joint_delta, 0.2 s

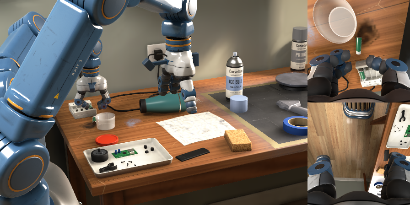R joints -28 33 5 90 -21 70 -48, 447 19 295, 0 0 -100, 0 100 0, 115, tips 0 -72 116, 15 70 117, -15 70 117. L joints 65 52 26 55 -37 64 -47, 376 662 61, -1 -1 -100, -99 16 1, 28, tips 0 25 107, 15 -25 109, -15 -25 109. Torso joints 133. Camera 5 -1050 712, 31 88 -35, 94 -34 -3

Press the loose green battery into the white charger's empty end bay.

L501522501488488486452498t500500501i500501500m500501500
